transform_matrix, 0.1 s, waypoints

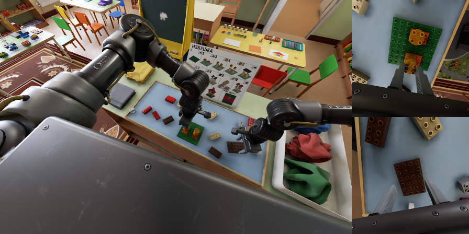R 400 -238 60, 0 0 -100, 97 26 0, 63. L 414 58 89, 0 0 -100, -99 15 0, 25. Base. Camera 128 21 668, 47 16 -87, 33 -95 0
right matrix: -0.262 0.965 -0.005 0.400 0.965 0.262 0.001 -0.238 0.002 -0.004 -1.000 0.060; gripper: 0.063
left matrix: -0.153 -0.988 0.002 0.414 -0.988 0.153 0.000 0.058 -0.001 -0.002 -1.000 0.089; gripper: 0.025
base: 0.000 0.000 0.000

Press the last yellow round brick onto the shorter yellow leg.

right matrix: -0.262 0.965 -0.005 0.401 0.965 0.262 0.001 -0.238 0.002 -0.004 -1.000 0.060
left matrix: -0.150 -0.989 -0.001 0.415 -0.989 0.150 0.000 0.058 0.000 0.001 -1.000 0.089; gripper: 0.000
